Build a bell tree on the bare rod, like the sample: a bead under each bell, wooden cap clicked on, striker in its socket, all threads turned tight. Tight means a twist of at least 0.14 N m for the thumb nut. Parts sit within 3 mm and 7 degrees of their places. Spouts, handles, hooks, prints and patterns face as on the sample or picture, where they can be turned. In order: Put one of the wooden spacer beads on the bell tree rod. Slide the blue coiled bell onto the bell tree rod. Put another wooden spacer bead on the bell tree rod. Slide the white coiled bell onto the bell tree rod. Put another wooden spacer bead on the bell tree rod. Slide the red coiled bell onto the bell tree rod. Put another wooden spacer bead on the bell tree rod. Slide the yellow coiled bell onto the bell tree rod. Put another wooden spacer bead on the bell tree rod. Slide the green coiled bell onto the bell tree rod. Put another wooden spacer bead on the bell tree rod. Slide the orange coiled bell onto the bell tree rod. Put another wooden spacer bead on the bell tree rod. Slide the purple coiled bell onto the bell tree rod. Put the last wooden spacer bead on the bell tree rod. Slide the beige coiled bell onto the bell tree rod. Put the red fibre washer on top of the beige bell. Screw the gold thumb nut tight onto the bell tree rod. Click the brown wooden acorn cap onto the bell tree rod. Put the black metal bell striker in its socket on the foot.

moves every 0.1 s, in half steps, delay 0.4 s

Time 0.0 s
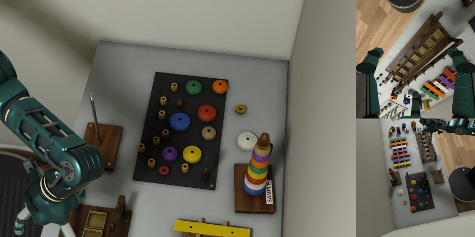C554 R442780386500600500600500508148t500416653i573542653m427542653e412712432

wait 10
R500496500
R500484500e500486500
R500470500e500468500
R500458500e499464502
R499452502e500460500
R499448502e500454500
R499450502e501450498
R499456502e500456500
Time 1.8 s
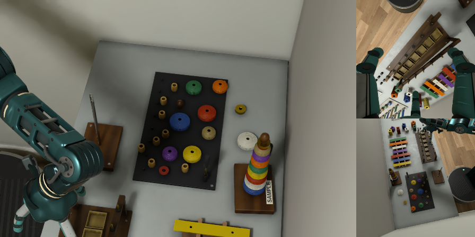C554 R442775386500600500600500508148t500416653i573542653m427542653e412709432

R499458502e500458500
R499454502e500454500
R500452500e500452500
R500454500e500454500
R499460502e499460502
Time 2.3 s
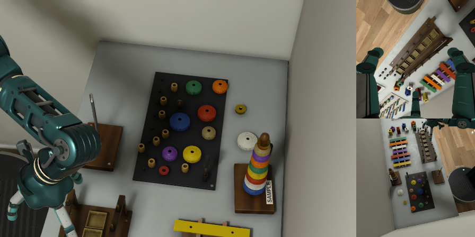C554 R442762386500600500600500508148t500416653i573542653m427542653e412697432

R499468502e500456500
R500482500e500470500
hold
hold
hold
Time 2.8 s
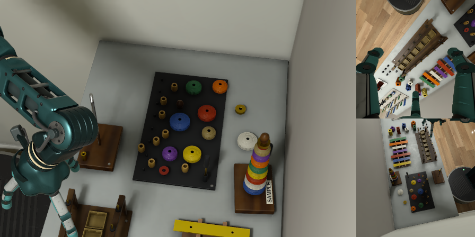C554 R442750386500600500600500508148t500416653i573542653m427542653e412685432

hold
hold
R497506500500498500500t500505500i495497500m505497500
R494514501499494502500t500511500i491495500m509495500
R488530503499488504500t500511500i490494500m510494500
R481546506499482504500t500509500i491495500m509495500
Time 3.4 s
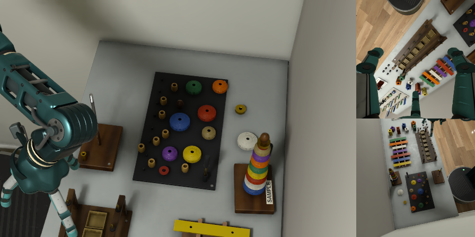C554 R442749386500600500600500508148t500416653i573542653m427542653e412682432

R472558511501476506500t500506500i491495500m509495500
R463566520501470506500t500505500i491495500m509495500
R457566528499468504500t500506500i491495500m509495500
R450564538500468503500t500507500i491495500m509495500
R447554545502466501500t500508500i490494500m510494500
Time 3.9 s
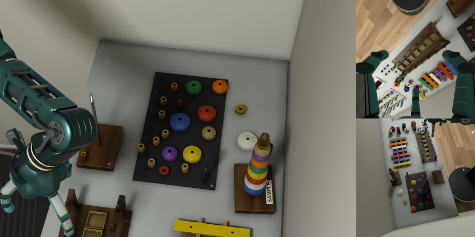C554 R439755386498600500599502516127t500428653i562536653m438536653e410691434

R443544550502466501500t500508500i490494500m510494500
R440532558503466500500t500508500i490494500m510494500
R439522562502468497500t500508500i490494500m510494500
R440510565501468496500t500508500i490494500m510494500
R441502563501470496500t500508500i489494500m511494500
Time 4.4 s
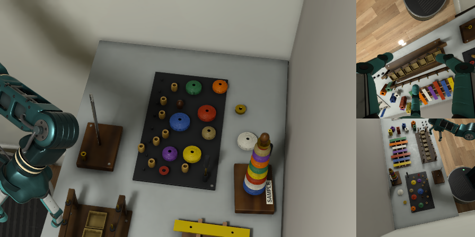C554 R427772394495600500590505544100t500438653i549528653m451528653e397719447

R450494555501474496500t500511500i489494500m511494500
R461492546501478496500t500512500i495497500m505497500
R475492531502486497500t500512500i495497500m505497500
R485496517501492498500t500513500i497498500m504498500
R495498506t500504499i493496498m507496498
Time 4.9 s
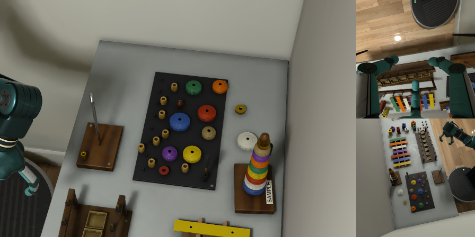C554 R411777411497600500573502569069t500450653i534520653m466520653e378738465

Rt500513495i481489492m519489492
R500498500t500504500i499500500m500500499
Rt500510498i492495497m508495497
Rt500498503i509505504m491505504
R500500500t500497501i507504502m493504503 B506500501
